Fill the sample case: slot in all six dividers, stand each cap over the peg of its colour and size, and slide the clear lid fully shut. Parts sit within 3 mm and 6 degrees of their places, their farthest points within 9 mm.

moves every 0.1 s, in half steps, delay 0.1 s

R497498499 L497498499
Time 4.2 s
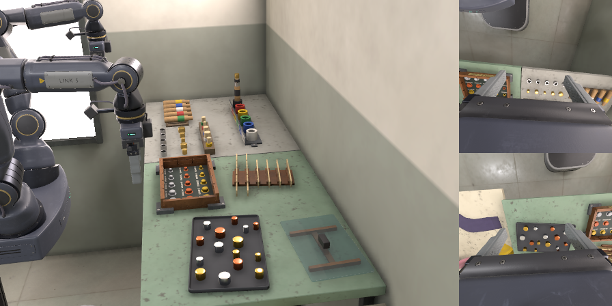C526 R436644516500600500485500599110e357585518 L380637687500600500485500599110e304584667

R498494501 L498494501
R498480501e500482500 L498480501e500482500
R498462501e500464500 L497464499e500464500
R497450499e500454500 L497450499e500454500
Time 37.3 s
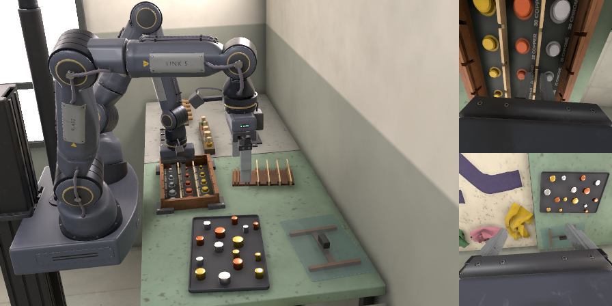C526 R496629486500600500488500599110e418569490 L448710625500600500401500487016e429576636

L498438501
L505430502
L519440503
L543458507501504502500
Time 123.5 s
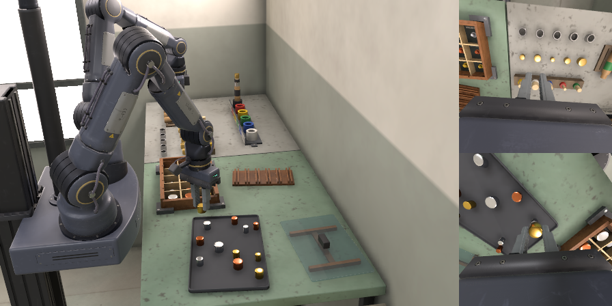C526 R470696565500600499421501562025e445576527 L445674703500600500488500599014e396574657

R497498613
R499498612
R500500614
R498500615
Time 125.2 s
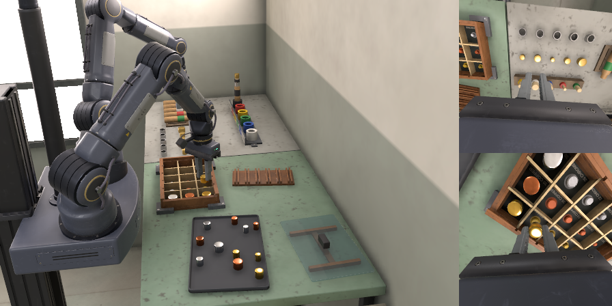C526 R470705614500600500421500562025e449594560 L445674703500600500488500599014e396574657

R499530498
R499522498
R497510499
hold
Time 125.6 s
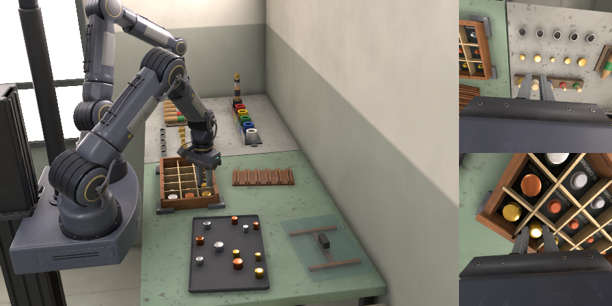C526 R470711614500600500421500562025e450597562 L445674703500600500488500599014e396574657

hold
hold
R499498498500500500510
R499498498500500500504
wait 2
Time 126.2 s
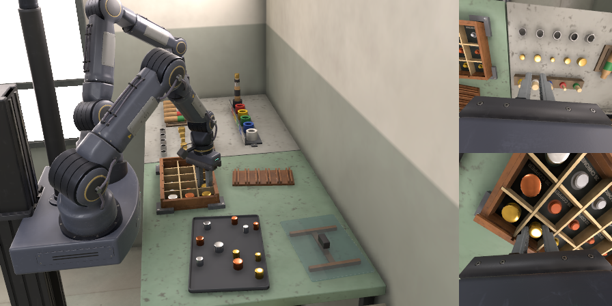C526 R470711614500600500421500562033e450597562 L445674703500600500488500599014e396574657

hold
hold
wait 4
R497492497
R497480497
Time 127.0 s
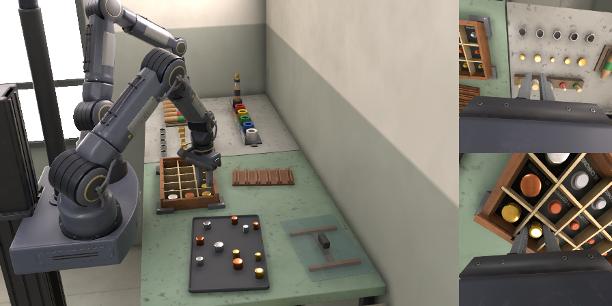C526 R470711614500600500421500562029e450596562 L445674703500600500488500599014e396574657

R499466498
R499450498
R500442496
R501440487
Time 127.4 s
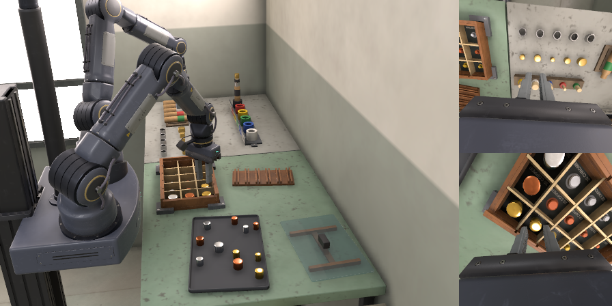C526 R470703614500600500421500562029e449593560 L445674703500600500488500599014e396574657

R507450463
R515464430
R522480403
R524492392
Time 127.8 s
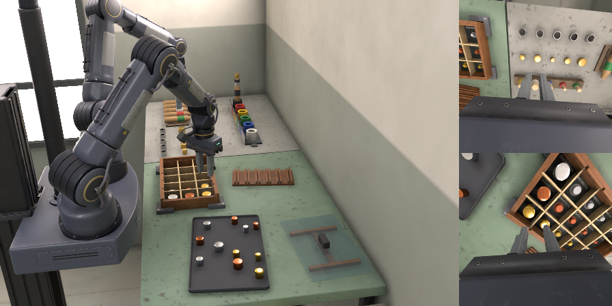C526 R472694604500600500421500562029e447586551 L445674703500600500488500599014e396574657

R526500385
R526502385
R526502385
R527502388
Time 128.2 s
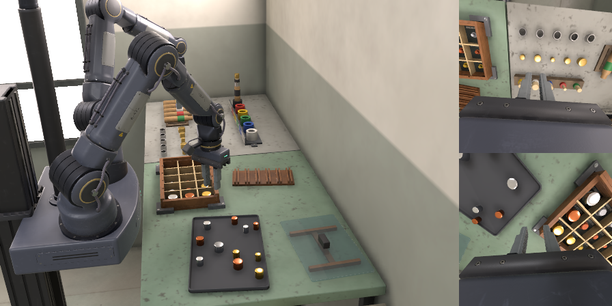C526 R478694581500600500421500562029e448580535 L445674703500600500488500599014e396574657

R525502389
R525500389
R525500387
R526502387
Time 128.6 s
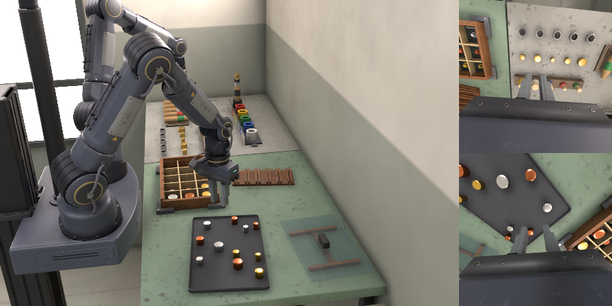C526 R484695555500600500421500562029e448578517 L445674703500600500488500599014e396574657

R526504387
R525504387
R525508389
R526518391
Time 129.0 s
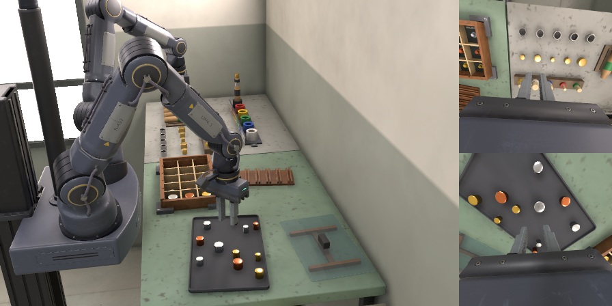C526 R489696534500600500421500562029e447578507 L445674703500600500488500599014e396574657

R522528403
R517540422
R511542451
R505538474
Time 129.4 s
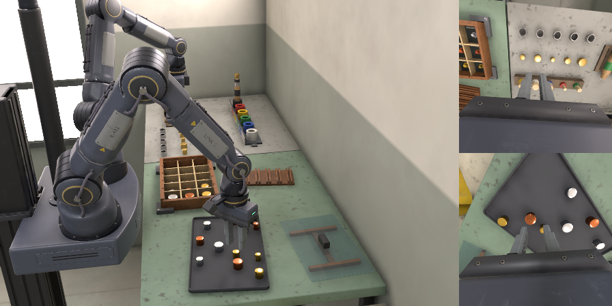C526 R493702516500600500421500562029e449581498 L445673703500600500488500599014e396574657

R499524492
R497510499
hold
hold
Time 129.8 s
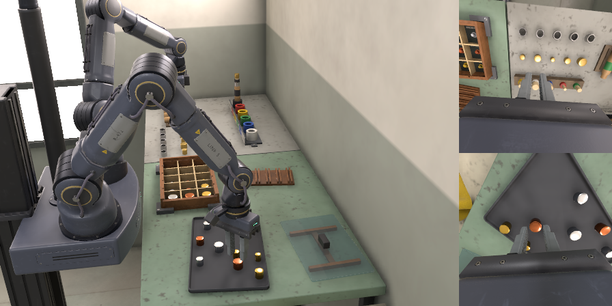C526 R494707514500600500421500562029e452584497 L445673703500600500488500599014e396574657

R497498499500500500508
hold
hold
hold
R500502500
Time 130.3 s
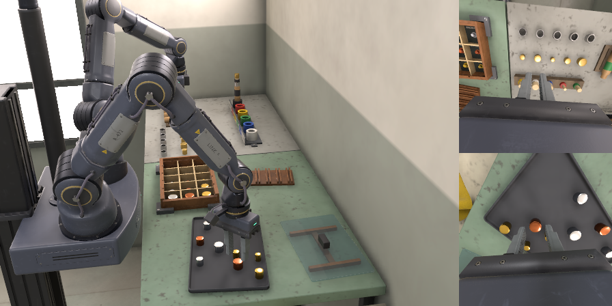C526 R494707514500600500421500562037e452584497 L445673703500600500488500599014e396574657

R500512500
R499522498
R497528499
R497526499
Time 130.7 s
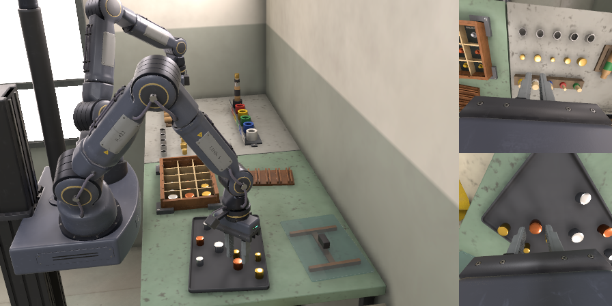C526 R494710514500600500421500562037e454585498 L445674703500600500488500599014e396574657

R497514499
hold
hold
R499498498500500500463
hold
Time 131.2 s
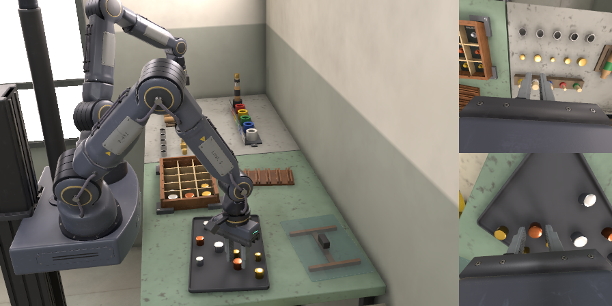C526 R494713514500600500421500562037e456587498 L445674703500600500488500599014e396574657

hold
hold
hold
hold
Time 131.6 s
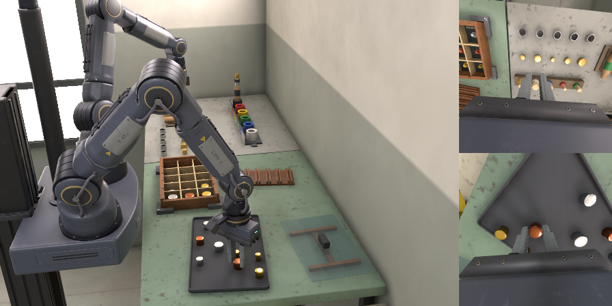C526 R494713514500600500421500562025e456587498 L445674703500600500488500599014e396574657

R497496499
R497484499
R498466501
R496448506
R493438516
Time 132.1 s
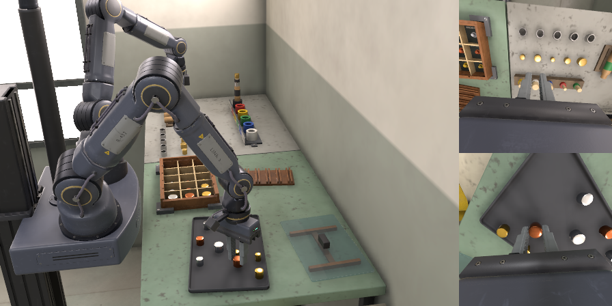C526 R494708514500600500421500562025e452584497 L445674703500600500488500599014e396574657

R481442544
R469458574
R462474594
R458486602
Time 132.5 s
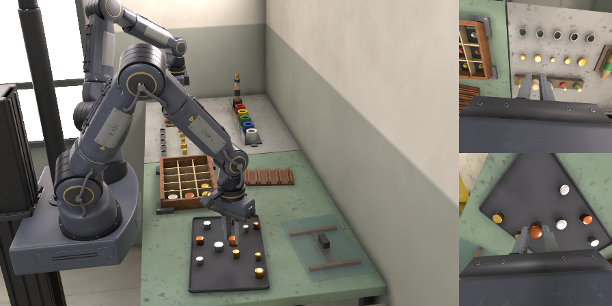C526 R489698526500600500421500562025e446578503 L445673703500600500488500599014e396574657

R456492607
R457496605
R457498605
R457500605
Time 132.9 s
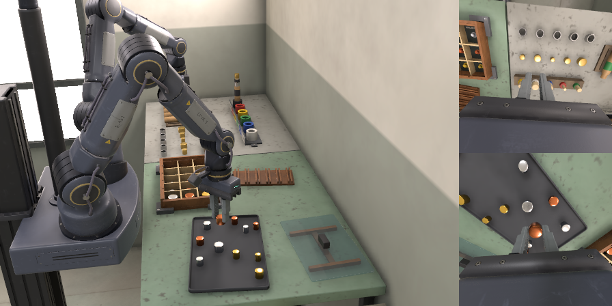C526 R481697548500600499421501562025e446577515 L445674703500600500488500599014e396574657

R457498605
R457498603
R457498605502500499500
R457498605
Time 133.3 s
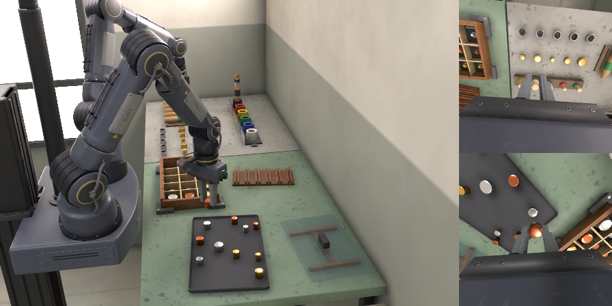C526 R472696570500600499421501562025e446578530 L445674703500600500488500599014e396574657

R457498605
R458498607
R457500605
R460502600
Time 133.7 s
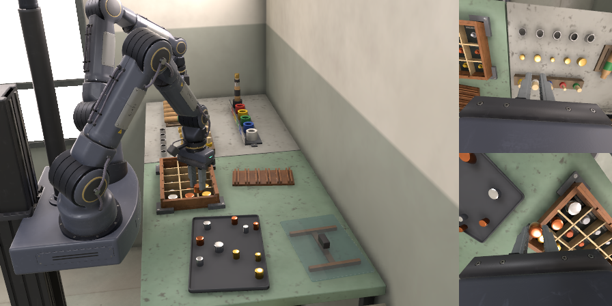C526 R464696593500600500421501562025e443581546 L445674703500600500488500599014e396574657

R465508585
R471512569
R479518545
R488520524
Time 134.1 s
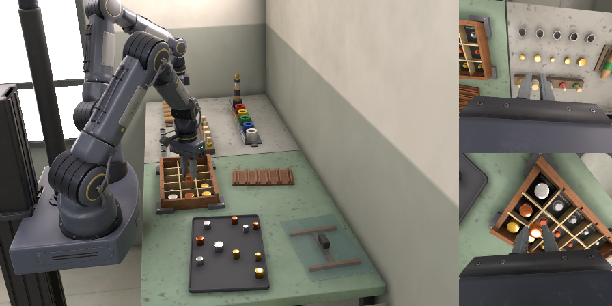C526 R457699610500600500421500562025e441586557 L445674703500600500488500599014e396574657

hold
R500502500
hold
hold
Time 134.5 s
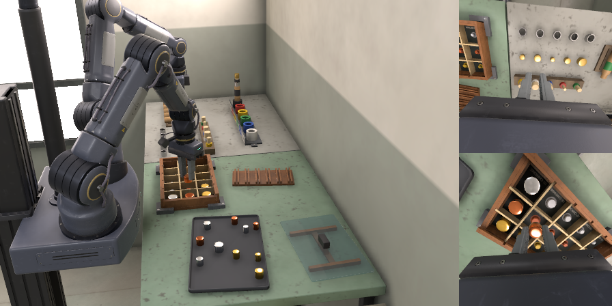C526 R456701612500600500421500562025e441587559 L445674703500600500488500599014e396574657

R497514499
R497530499
R499540498
R499536498
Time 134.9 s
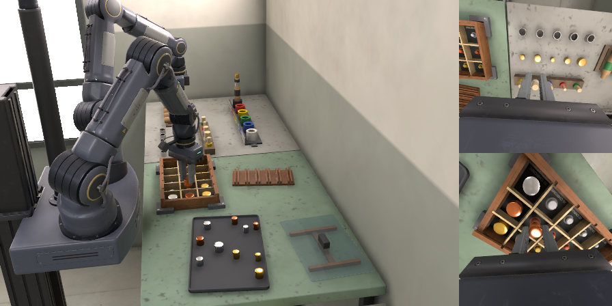C526 R456705612500600500421500562025e442588560 L445674703500600500488500599014e396574657

R499530496
R499522496
R499512498
hold
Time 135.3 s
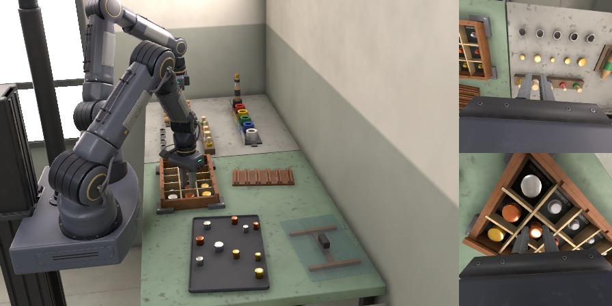C526 R457711612500600500421500562025e443592563 L445674703500600500488500599014e396574657

hold
R499498498
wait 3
R497498499500500500510
R497498499500500500504
hold
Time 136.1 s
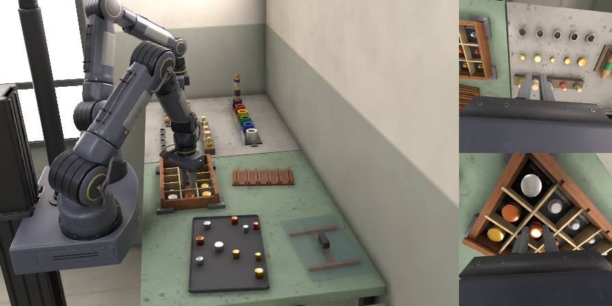C526 R456711612500600500421500562033e444592564 L445674703500600500488500599014e396574657

hold
hold
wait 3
R499496496
R499486496
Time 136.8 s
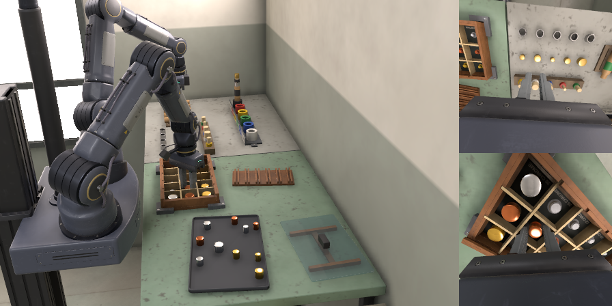C526 R457711612500600500421500562029e444592564 L445674703500600500488500599014e396574657

R497472499
R497456499
R499446498
R502442493
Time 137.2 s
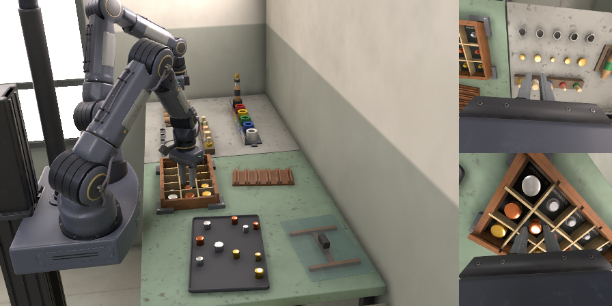C526 R456705612500600500421500562029e442588560 L445674703500600500488500599014e396574657

R505444479
R513460450
R521474423
R529488405
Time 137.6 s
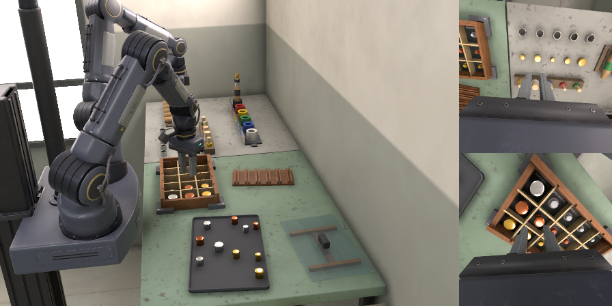C526 R458695608500600500421500562029e441583553 L445674703500600500488500599014e396574657

R531496398
R531500393
R530502396
R533502393
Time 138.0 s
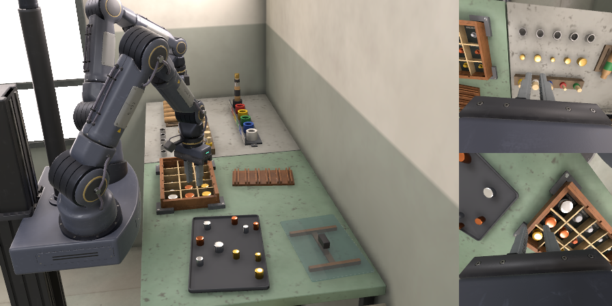C526 R464694587500600500421500562029e443578538 L445674703500600500488500599014e396574657

R533502393
R530502396
R531504393
R530506396
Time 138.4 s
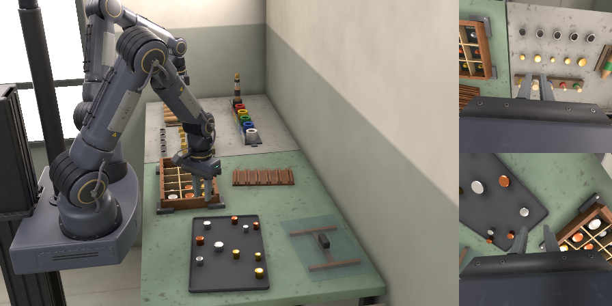C526 R472695563500600500421500562029e444575520 L445674703500600500488500599014e396574657

R531510398
R530518400
R527528410
R522538429
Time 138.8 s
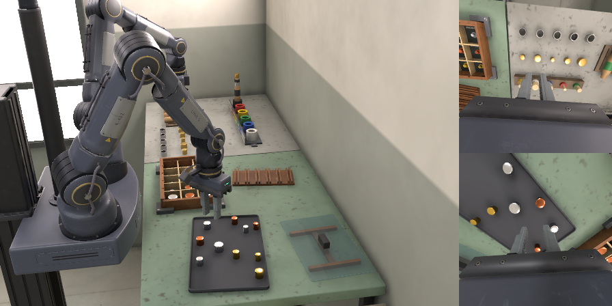C526 R478697544500600500421500562029e445576511 L445674703500600500488500599014e396574657

R513542452
R506536476
R501524491
hold
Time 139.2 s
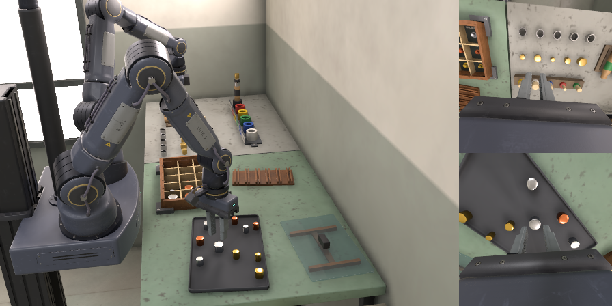C526 R481706533500600500421500562029e451580508 L445674703500600500488500599014e396574657

R497502499
hold
hold
R499500498500500500508
hold
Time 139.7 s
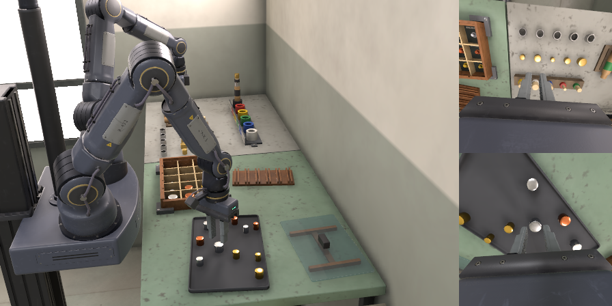C526 R481707533500600500421500562029e451580509 L445674703500600500488500599014e396574657

hold
R497498499
R497502499
R497516499
R497526499
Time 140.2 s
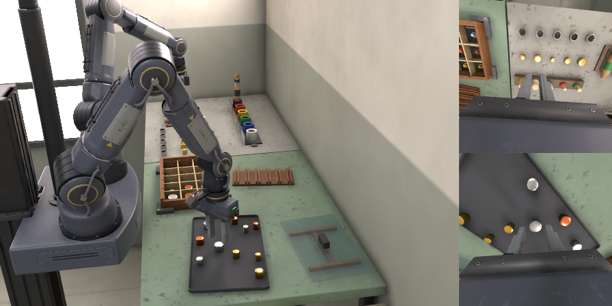C526 R481707533500600500421500562037e451580509 L445674703500600500488500599014e396574657

R499528498
R499522498
hold
R497502499
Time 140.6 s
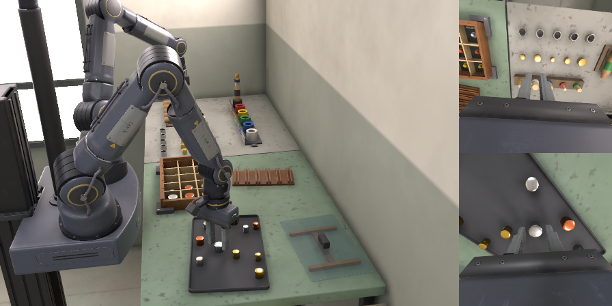C526 R481713533500600500421500562037e455584511 L445674703500600500488500599014e396574657

hold
hold
R497498499500500500463
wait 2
R499500498
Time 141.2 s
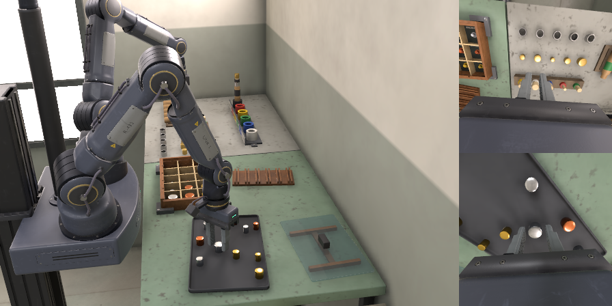C526 R481713533500600500421500562036e455583511 L445674703500600500488500599014e396574657

hold
hold
R499494498
R499480498
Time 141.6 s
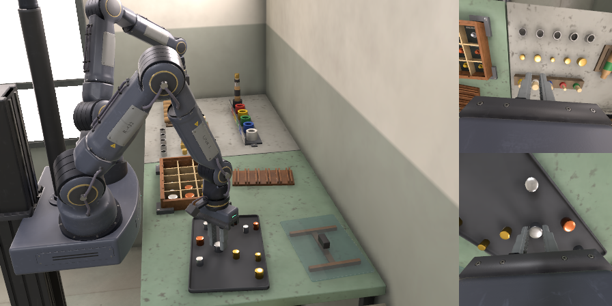C526 R481713533500600500421500562025e455584511 L445674703500600500488500599014e396574657

R497464499
R494446502
R489440517
R476448544
